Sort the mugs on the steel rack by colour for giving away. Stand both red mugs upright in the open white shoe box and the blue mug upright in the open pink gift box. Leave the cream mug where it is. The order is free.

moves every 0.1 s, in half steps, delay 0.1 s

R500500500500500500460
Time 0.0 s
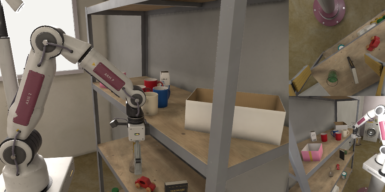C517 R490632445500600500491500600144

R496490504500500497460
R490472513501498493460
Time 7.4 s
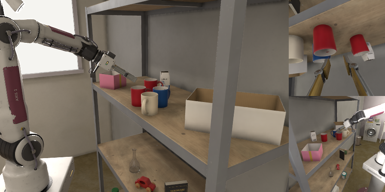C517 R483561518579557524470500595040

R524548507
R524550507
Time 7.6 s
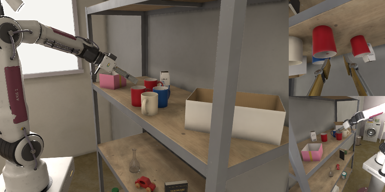C517 R484563518578557524470500595040

R523544505
R518534504
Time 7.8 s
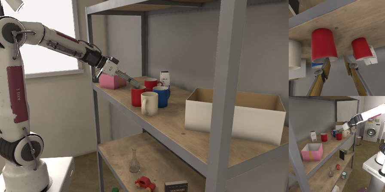C517 R487568519578557524470500596040

R510520504
R504508501
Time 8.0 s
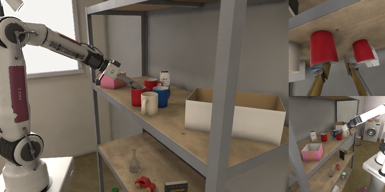C517 R489571519578557524470500595040

hold
R500500500501500501460
hold
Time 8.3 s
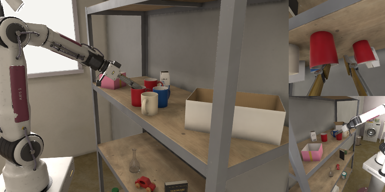C517 R489572519578557524470500595040

hold
R500498500
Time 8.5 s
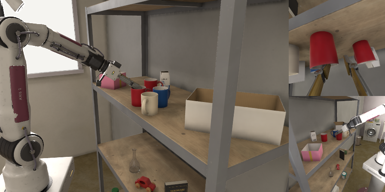C517 R489572519578557525470500595040

hold
hold
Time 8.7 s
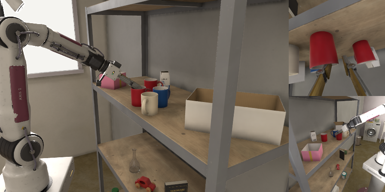C517 R489572519578557525470499595022

hold
hold
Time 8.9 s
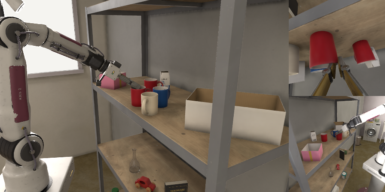C517 R489572519578557525470499595008

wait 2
R500486500
R500470500
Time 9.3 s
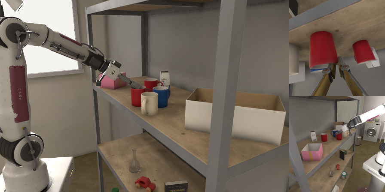C517 R489572519578558525470499596008

R500458500499500499500
R500458500
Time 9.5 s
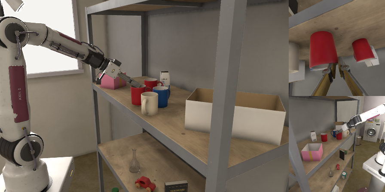C517 R489569519578557525470499595008

R500470500
hold
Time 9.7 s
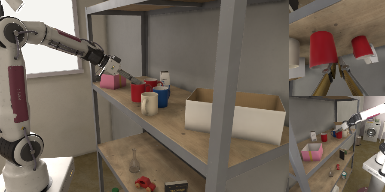C517 R489565519578558524470500596008

hold
hold
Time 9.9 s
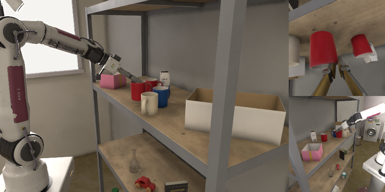C517 R489564519578557524470500596008

R499478499
R500454497
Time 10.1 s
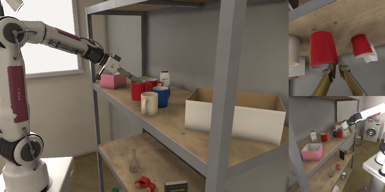C517 R489564519578557524470500596008

R504424484500498500500
R514410471500496500500
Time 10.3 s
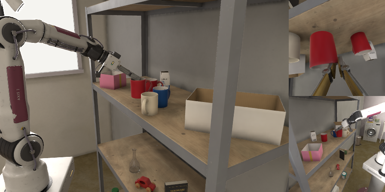C517 R489560519578558524470500595008

R534410447
R556424429499496499500
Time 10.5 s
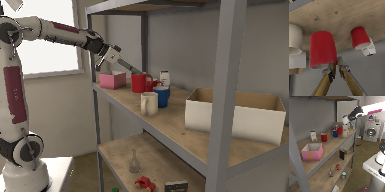C517 R490552516577558526469500595008

R577442413500496497500
R589456408
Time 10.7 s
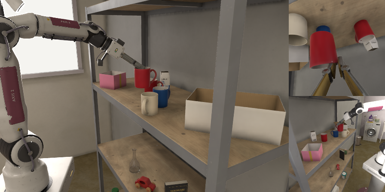C517 R495545509577558527468500595008

R593468406500498497500
R596474406
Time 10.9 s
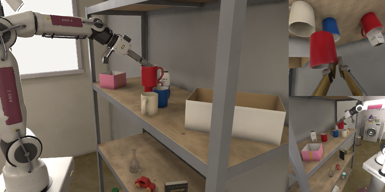C517 R501543503577558528467499594008

R598480406499498499500
R598484406
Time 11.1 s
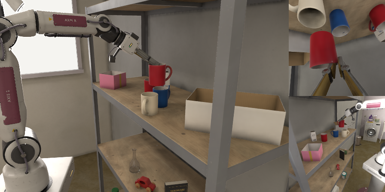C517 R512540493577557529466499594008

R598486406
R598488406497500497500
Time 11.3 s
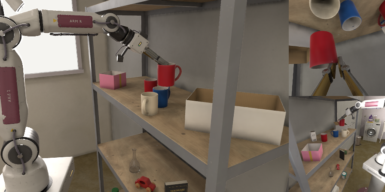C517 R521538485576558529465499594008

R598492406
R598494406497498497500
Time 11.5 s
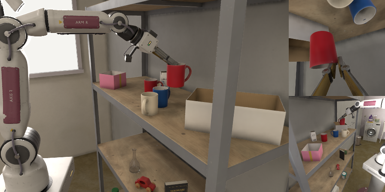C517 R530537476576558529465499593008

R594498410
R587502415
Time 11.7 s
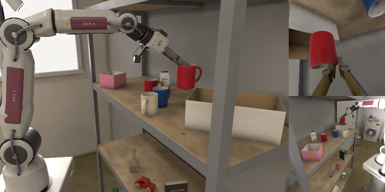C517 R538537468576558530464500593008

R572504431
R555504445
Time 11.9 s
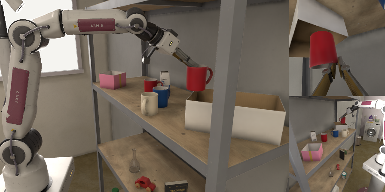C517 R546537460576558530463500593008

R532502470500500500500
hold
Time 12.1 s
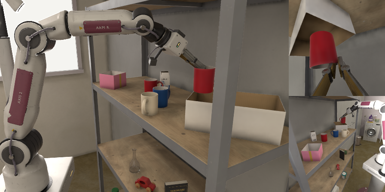C517 R550538457576558530463500593008

hold
hold
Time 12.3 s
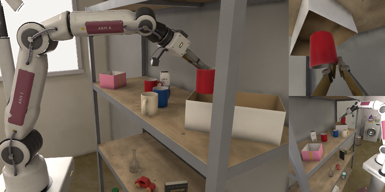C517 R552538455576558530463500593008

hold
R508516500
R518534501
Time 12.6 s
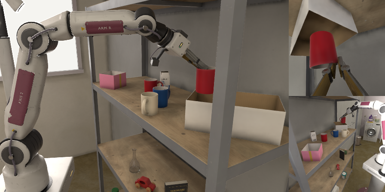C517 R552538455576558530463500593008

R533562504
R540576505
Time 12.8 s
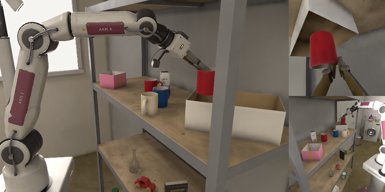C517 R553540455576558530463500593008

R543588505
R541590503
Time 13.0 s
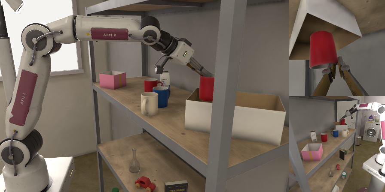C517 R556547456576558530463500593008

R535584503
R530576504
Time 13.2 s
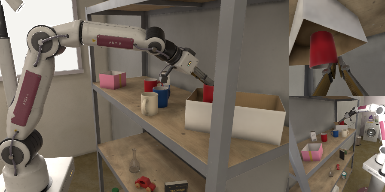C517 R560555456576558530463500593008

R523562502
R516552501
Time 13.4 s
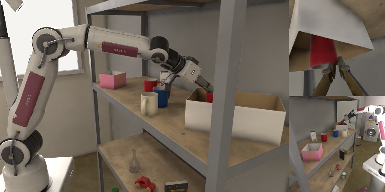C517 R563562456576558530463500593008

R508538500
R503530500500500500510
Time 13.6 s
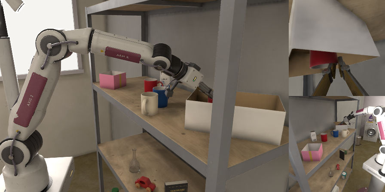C517 R565567456576558530463500593008

hold
R500508500
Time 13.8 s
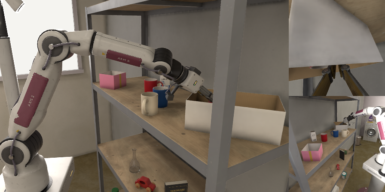C517 R565570457576557530463500593008

hold
R500502500
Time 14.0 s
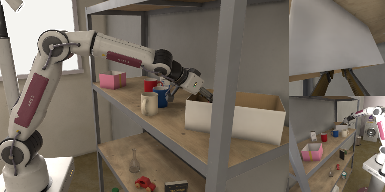C517 R566571456576557530463500593018

hold
hold
R500482500
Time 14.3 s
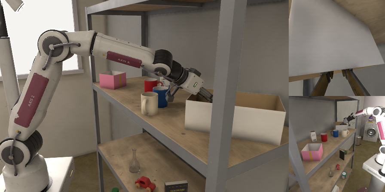C517 R566571457576557530463500593019

R500460500
R496430504
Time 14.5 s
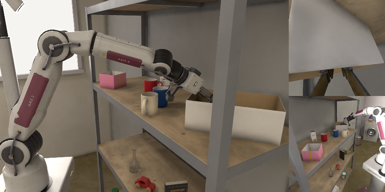C517 R566570457576557530463500593019

R488414513500500500522
R467410532
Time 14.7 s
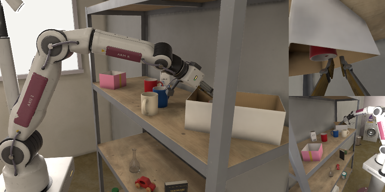C517 R565563457576558530463500593019

R447422552499500501500
R429446571497500503500
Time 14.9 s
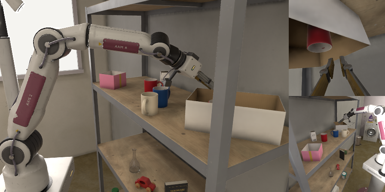C517 R562555460576558530463500593019

R420470581499500504500
R413492585499500504500
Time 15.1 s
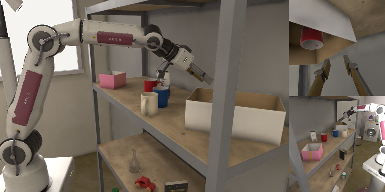C517 R556551466575559529463500593041

R411504587
R410514588499500504500
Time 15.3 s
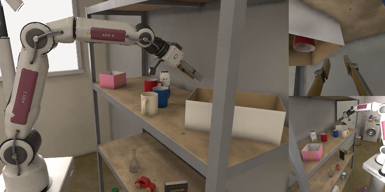C517 R548550474575559529464500593041

R411518587499500504500
R411524587
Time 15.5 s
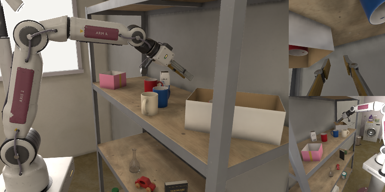C517 R540551482575560529464500593041

R411526587500498506500
R411528587500498506500
